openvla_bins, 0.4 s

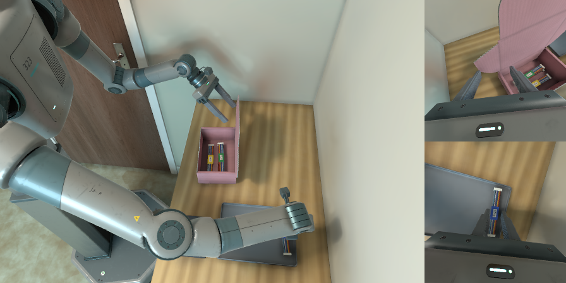R 251 300 978, 14 39 91, 99 -6 -13, 34. L 69 -123 1188, 67 65 36, -40 72 -56, 84. Base. Camera 1794, -5 -62 -78

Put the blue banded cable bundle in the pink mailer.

129 136 138 128 128 128 68 128 128 128 128 128 128 167 128 128 128
